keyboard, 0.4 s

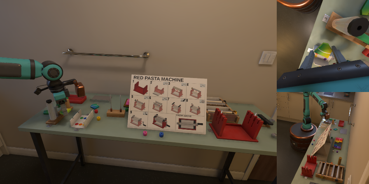R -386 409 655, 7 100 6, -54 -2 84, 59. Base. Camera 1343, 1 41 91, 100 -3 0

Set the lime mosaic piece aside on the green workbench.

> d73 r5 s6 k1 q29 l9 x3
